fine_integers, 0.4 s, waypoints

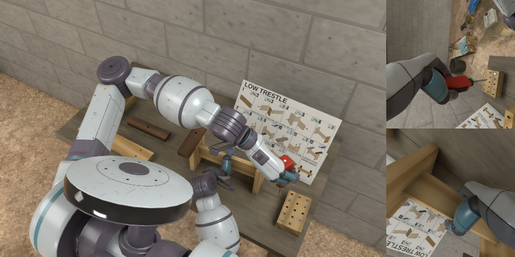R 676 19 98, 98 8 16, 16 2 -99, 25, tips 22 28 150, 30 81 151, 7 67 152. L 534 -214 337, 59 -35 -72, 51 86 1, 34, tips 24 -29 153, 27 -85 154, 6 -83 154. Base. Camera -73 -300 1222, 53 36 -77, 51 -86 -4
67638,1947,9836,-11162,10384,-12171,2500,2193,2849,14965,2999,8110,15149,660,6667,15154,53412,-21437,33651,6383,23093,-2479,3447,2423,-2907,15295,2713,-8505,15391,573,-8284,15376,0,0,0

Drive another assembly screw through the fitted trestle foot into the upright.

67601,1942,9902,-11241,10345,-12193,957,2561,7163,13554,2995,6534,14834,685,5747,14815,52243,-26260,27231,7144,22884,-2828,1994,2724,-7907,13195,2954,-5199,14187,672,-6657,14639,4,-2,0
